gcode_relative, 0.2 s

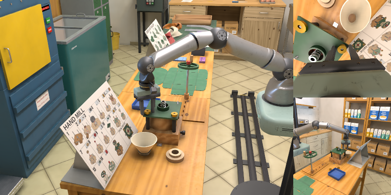R 657 300 160, 0 0 -100, 80 60 0, 42. Base. Camera 382 1473 851, 20 -87 -46, -98 -22 -2

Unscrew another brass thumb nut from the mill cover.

G91 G1 X-0.2 Y0.1 Z0.4 A0.0 B-0.1 C-25.3 S41.9
